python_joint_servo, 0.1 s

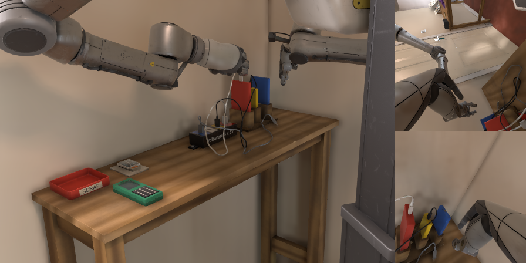R joints 34 22 -48 88 -7 -70 79, 729 -114 154, 27 8 -96, 93 -28 24, 14, tips 15 30 134, 16 74 137, 6 47 80, -11 43 71. L joints 33 60 -70 110 -24 9 0, 547 90 219, 78 -47 -42, 52 86 0, 5, tips 16 -36 134, 17 -66 135, 7 -47 80, -11 -43 71. Torso joints 835. Base. Camera -574 415 449, 93 -18 -31, -20 -98 -4
right.servo_j([0.597, 0.388, -0.840, 1.543, -0.115, -1.220, 1.379])
right.gripper.move(0.014)
right.move_thumb(0.015, 0.030, 0.134)
right.move_index(0.016, 0.074, 0.137)
right.move_middle(0.006, 0.047, 0.080)
right.move_ring(-0.011, 0.043, 0.071)
left.servo_j([0.577, 1.045, -1.227, 1.928, -0.425, 0.165, -0.006])
left.gripper.move(0.005)
left.move_thumb(0.016, -0.036, 0.134)
left.move_index(0.017, -0.066, 0.135)
left.move_middle(0.007, -0.047, 0.080)
left.move_ring(-0.011, -0.043, 0.071)
torso.move(0.835)
base.move(0.000, 0.000, 0.000)

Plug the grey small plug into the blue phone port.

right.servo_j([0.551, 0.339, -0.804, 1.528, -0.208, -1.264, 1.500])
right.gripper.move(0.013)
right.move_ring(-0.011, 0.044, 0.071)
left.servo_j([0.578, 1.044, -1.228, 1.929, -0.426, 0.160, -0.004])
left.move_thumb(0.016, -0.035, 0.134)
left.move_index(0.017, -0.067, 0.136)
